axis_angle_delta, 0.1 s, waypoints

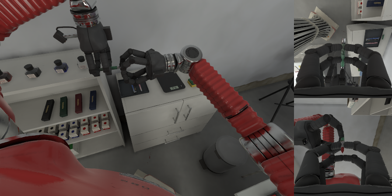R 337 271 1221, -64 76 -3, 4 -1 -100, 2, tips 18 -10 130, 18 9 131, -18 6 129, -18 -6 129. L 321 322 1214, 1 -1 -100, 79 61 0, 3, tips 19 10 129, 18 -9 129, -18 -10 129, -18 10 129. Camera 83 36 1490, 56 30 -77, 47 -88 0

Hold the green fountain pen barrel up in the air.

right position: 0.1 0.1 0.8; rotation: -0.60 0.80 -0.01 26.1; gripper: 0.0; thumb: 0.0 0.8 -0.5; index: 0.0 -1.3 -0.7; middle: 0.0 -0.9 -0.6; ring: 0.0 0.9 -0.6
left position: 0.0 0.0 0.0; rotation: 0.37 -0.67 0.64 0.2; gripper: 0.0; thumb: 0.0 -0.4 -0.2; index: 0.0 0.7 -0.5; middle: 0.0 0.8 -0.5; ring: 0.0 -0.8 -0.4
